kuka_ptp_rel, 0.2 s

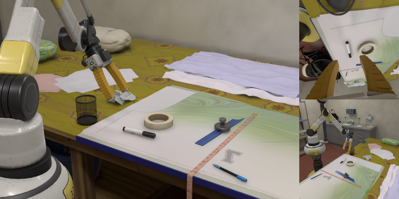R joints -70 45 137 -32 101 -73, 345 471 145, 43 -36 -83, 65 76 0, 70. Torso joints 128. Camera 213 -1217 813, 13 92 -38, 99 -15 -2

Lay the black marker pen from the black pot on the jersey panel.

END
